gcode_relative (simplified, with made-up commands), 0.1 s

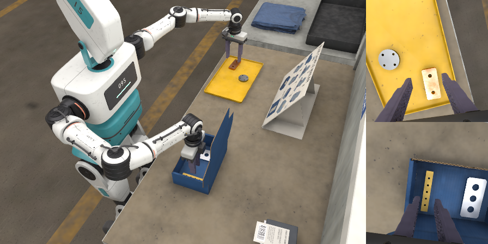R 467 -56 102, 0 0 -100, -4 100 0, 30. L 355 722 86, 0 0 -100, -99 17 0, 63. Base. Camera 822 -729 1187, -34 59 -73, 90 43 -7

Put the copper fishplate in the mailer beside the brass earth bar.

T2 G91 G1 X0.1 Y3.5 Z-1.5 A0.1 B-0.1 C0.2 S62.5
